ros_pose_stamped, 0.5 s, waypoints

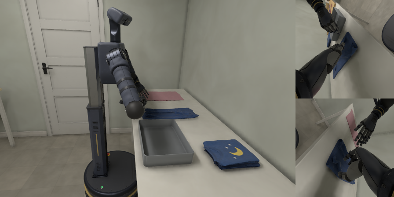R 258 -52 85, 54 -4 -84, 8 100 0, 28, tips 15 17 125, 15 76 126, 6 43 74, -10 40 66, -21 39 60. L 274 191 95, 50 5 -87, -10 100 0, 30, tips 55 -104 74, 27 -144 97, 5 -154 102, -18 -145 97, -40 -123 85. Base. Camera 135 -1159 592, 12 93 -35, 99 -12 4
right_pose: {position: {x: 0.2581, y: -0.0519, z: 0.0845}, orientation: {x: 0.039, y: 0.958, z: -0.011, w: 0.285}}
right_gripper: {position: 0.0277}
right_thumb: {thumb_x: 0.0153, thumb_y: 0.0171, thumb_z: 0.1247}
right_index: {index_x: 0.0155, index_y: 0.0761, index_z: 0.1259}
right_middle: {middle_x: 0.0063, middle_y: 0.0434, middle_z: 0.0744}
right_ring: {ring_x: -0.0098, ring_y: 0.0402, ring_z: 0.0660}
right_little: {little_x: -0.0213, little_y: 0.0390, little_z: 0.0597}
left_pose: {position: {x: 0.2743, y: 0.1915, z: 0.0946}, orientation: {x: -0.047, y: 0.965, z: 0.012, w: 0.258}}
left_gripper: {position: 0.0298}
left_thumb: {thumb_x: 0.0553, thumb_y: -0.1038, thumb_z: 0.0742}
left_index: {index_x: 0.0267, index_y: -0.1437, index_z: 0.0966}
left_middle: {middle_x: 0.0046, middle_y: -0.1535, middle_z: 0.1017}
left_ring: {ring_x: -0.0178, ring_y: -0.1446, ring_z: 0.0973}
left_little: {little_x: -0.0396, little_y: -0.1233, little_z: 0.0847}
base: {forward: 0.0000, left: 0.0000, turn_left: 0.000}

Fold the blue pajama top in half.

right_pose: {position: {x: 0.2583, y: -0.0520, z: 0.0846}, orientation: {x: 0.040, y: 0.958, z: -0.011, w: 0.285}}
right_gripper: {position: 0.0276}
right_thumb: {thumb_x: 0.0154, thumb_y: 0.0174, thumb_z: 0.1244}
right_index: {index_x: 0.0155, index_y: 0.0762, index_z: 0.1259}
right_middle: {middle_x: 0.0063, middle_y: 0.0434, middle_z: 0.0747}
right_ring: {ring_x: -0.0098, ring_y: 0.0400, ring_z: 0.0662}
right_little: {little_x: -0.0212, little_y: 0.0392, little_z: 0.0591}
left_pose: {position: {x: 0.2743, y: 0.1913, z: 0.0945}, orientation: {x: -0.047, y: 0.965, z: 0.012, w: 0.258}}
left_gripper: {position: 0.0441}
left_thumb: {thumb_x: 0.0454, thumb_y: -0.0105, thumb_z: 0.1227}
left_index: {index_x: 0.0158, index_y: -0.1106, index_z: 0.1213}
left_middle: {middle_x: 0.0055, middle_y: -0.0453, middle_z: 0.0877}
left_ring: {ring_x: -0.0111, ring_y: -0.0461, ring_z: 0.0887}
left_little: {little_x: -0.0259, little_y: -0.0509, little_z: 0.0875}
